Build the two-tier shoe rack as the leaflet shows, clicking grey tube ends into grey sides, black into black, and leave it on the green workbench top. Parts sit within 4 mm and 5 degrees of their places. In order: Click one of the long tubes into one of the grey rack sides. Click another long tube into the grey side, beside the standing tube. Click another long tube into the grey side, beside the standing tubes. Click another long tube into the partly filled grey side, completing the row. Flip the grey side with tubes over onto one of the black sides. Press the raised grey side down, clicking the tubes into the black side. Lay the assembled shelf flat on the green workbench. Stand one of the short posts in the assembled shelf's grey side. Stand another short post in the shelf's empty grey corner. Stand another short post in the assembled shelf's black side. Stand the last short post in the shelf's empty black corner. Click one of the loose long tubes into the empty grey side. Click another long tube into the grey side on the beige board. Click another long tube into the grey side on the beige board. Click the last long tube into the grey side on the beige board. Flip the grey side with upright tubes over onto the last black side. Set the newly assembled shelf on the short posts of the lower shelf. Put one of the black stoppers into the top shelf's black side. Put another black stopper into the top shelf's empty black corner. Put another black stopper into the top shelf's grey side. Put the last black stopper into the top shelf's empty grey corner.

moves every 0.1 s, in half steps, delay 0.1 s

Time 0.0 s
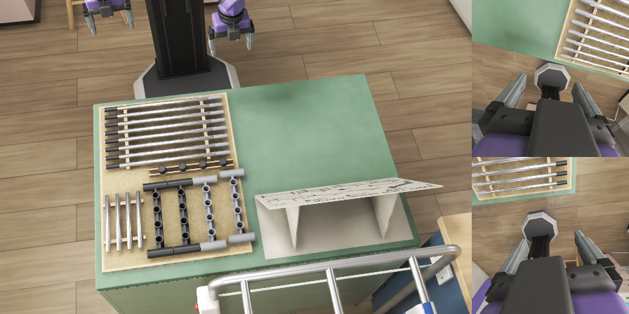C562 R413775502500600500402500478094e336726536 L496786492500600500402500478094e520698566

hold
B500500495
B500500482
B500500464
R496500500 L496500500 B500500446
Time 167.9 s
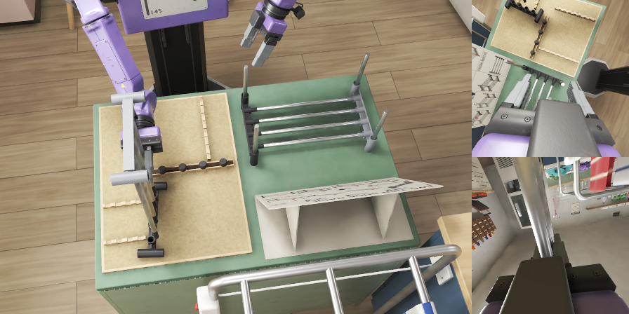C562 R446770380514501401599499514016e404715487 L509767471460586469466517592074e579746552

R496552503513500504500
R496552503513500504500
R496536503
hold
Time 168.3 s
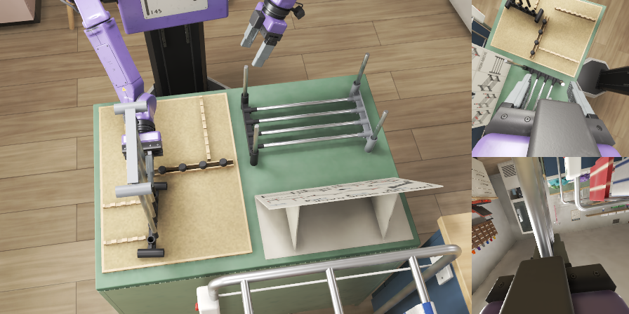C562 R445779380513509401599501514016e405716486 L509767471460586469466517592074e579746552

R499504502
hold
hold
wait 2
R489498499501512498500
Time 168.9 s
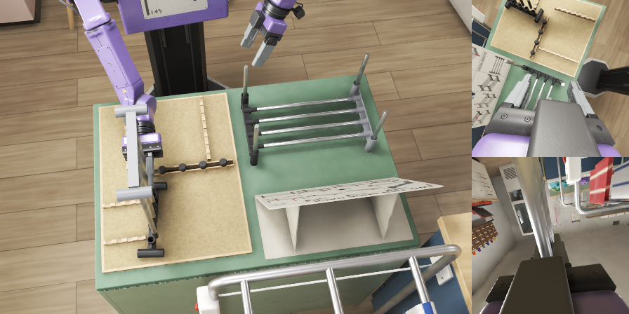C562 R445780380513509401599501514016e405717486 L509767471460586469466517592074e579746552

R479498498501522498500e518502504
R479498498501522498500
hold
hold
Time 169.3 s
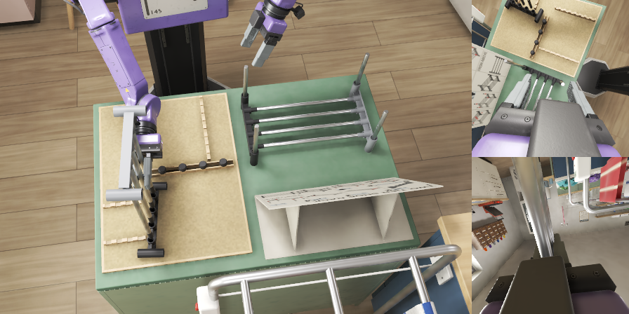C562 R442779380503509401600500503016e408717486 L509767471460586469466517592074e579746552

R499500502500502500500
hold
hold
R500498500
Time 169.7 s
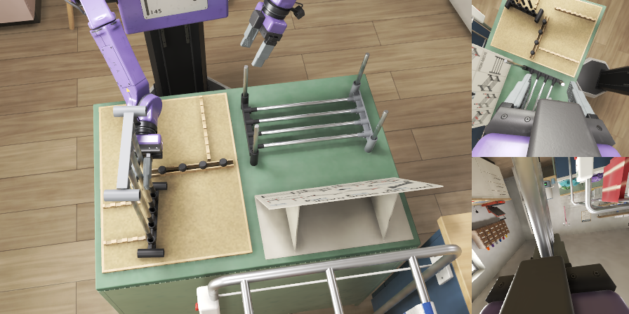C562 R442780380502510400600500502016e408717486 L509767471460586469466517592074e579746552

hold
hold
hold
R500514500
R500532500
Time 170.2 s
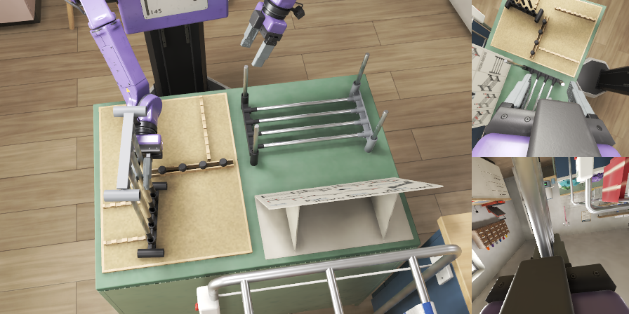C562 R442780380502510400600500502016e408717486 L509767471460586469466517592074e579746552

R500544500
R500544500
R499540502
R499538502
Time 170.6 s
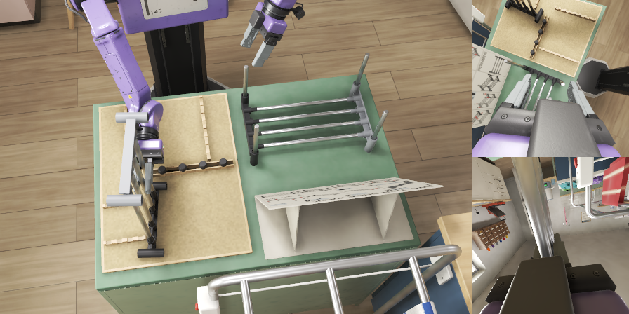C562 R442788379502510400600500502016e410721483 L509767471460586469466517592074e579746552

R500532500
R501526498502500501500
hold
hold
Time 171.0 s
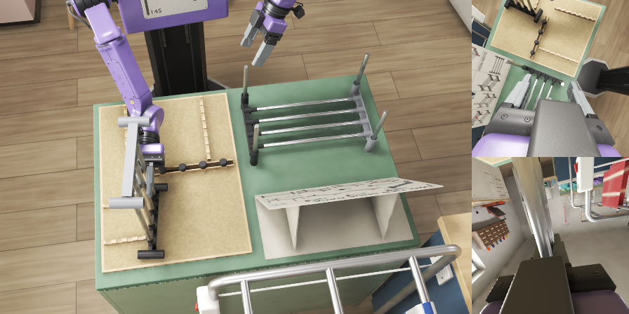C562 R442791379502508400600500502016e411724481 L509766471460586469466517592074e579746552

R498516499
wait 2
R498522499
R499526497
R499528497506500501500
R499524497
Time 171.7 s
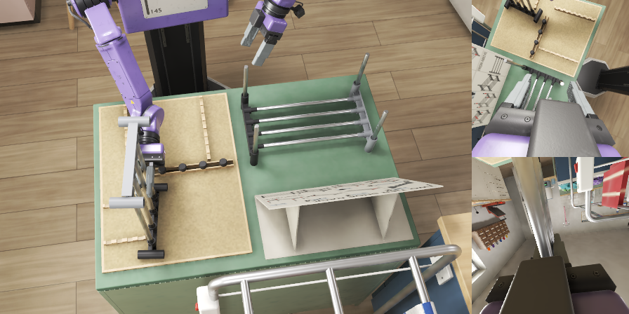C562 R442791379502508400600500502016e411724481 L509766472460586469466518592074e579746552

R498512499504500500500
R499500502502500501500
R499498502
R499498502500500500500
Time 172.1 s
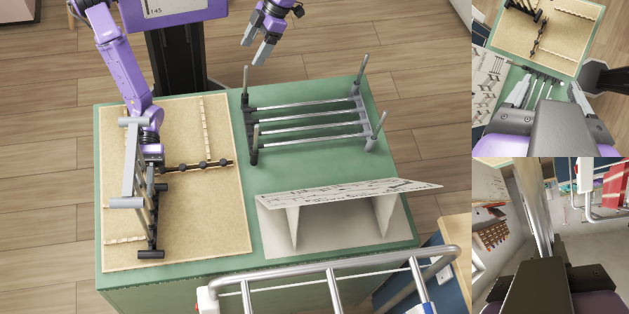C562 R442791379502509400600500502016e411723482 L509767471460586469466517592074e579746552

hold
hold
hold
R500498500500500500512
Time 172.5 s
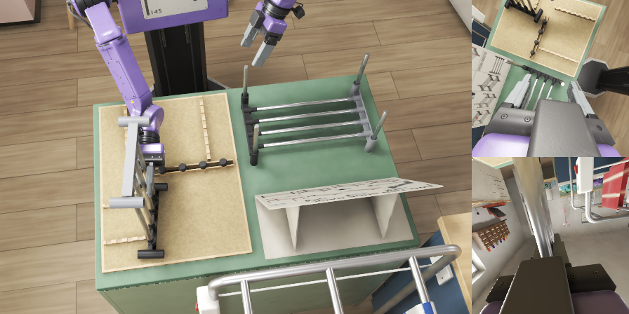C562 R442791380502509400600500502016e411723482 L509767471460586469466517592074e579746551

hold
R500498500
R500492500498500499500e492498498
R498480499496500500500
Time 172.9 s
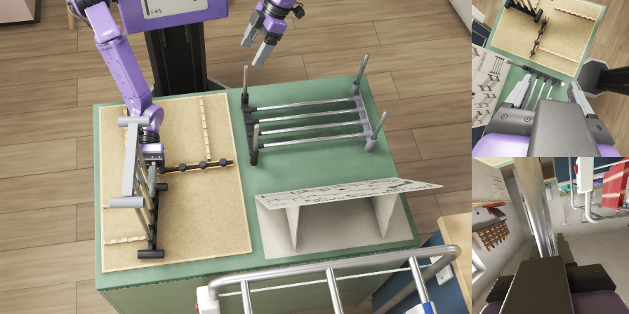C562 R442791380502509400600500502028e411723482 L509767471460586469466517592074e579746552

R498464499489500499500
R499452497487500500500
R499454497487500500500
R499464497489500499500
